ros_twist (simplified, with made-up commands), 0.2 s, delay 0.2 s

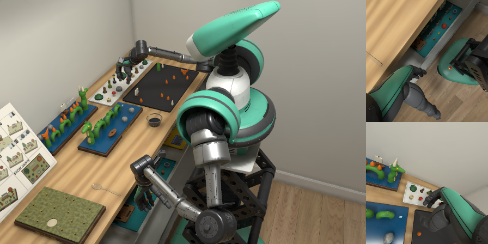R 569 -224 153, 5 1 -100, 93 -37 5, 29, tips 15 25 124, 23 68 126, 6 69 125, -10 40 66, -21 39 60. L 181 268 -28, -61 10 -79, -74 26 61, 96, tips 15 12 123, 21 -106 124, 4 -106 125, -13 -107 122, -28 -104 102. Base. Camera -190 1032 1035, 27 -74 -62, -94 -35 1

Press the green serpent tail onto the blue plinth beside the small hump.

right_twist: {linear: {x: -0.003, y: -0.264, z: -0.042}, angular: {x: -0.04, y: -0.03, z: -0.34}}
right_gripper: {position: 0.029}
right_thumb: {thumb_x: 0.000, thumb_y: 0.000, thumb_z: 0.000}
right_index: {index_x: 0.000, index_y: 0.000, index_z: 0.000}
right_middle: {middle_x: 0.000, middle_y: 0.000, middle_z: 0.000}
right_ring: {ring_x: 0.000, ring_y: 0.000, ring_z: 0.000}
right_little: {little_x: 0.000, little_y: 0.000, little_z: 0.000}
left_twist: {linear: {x: 0.000, y: 0.000, z: 0.000}, angular: {x: 0.00, y: 0.00, z: 0.00}}
left_gripper: {position: 0.096}
left_thumb: {thumb_x: 0.000, thumb_y: 0.000, thumb_z: 0.000}
left_index: {index_x: 0.000, index_y: 0.000, index_z: 0.000}
left_middle: {middle_x: 0.000, middle_y: 0.000, middle_z: 0.000}
left_ring: {ring_x: 0.000, ring_y: 0.000, ring_z: 0.000}
left_little: {little_x: 0.000, little_y: 0.000, little_z: 0.000}
cmd_vel: {linear: {x: 0.000, y: 0.000}, angular: {z: 0.00}}
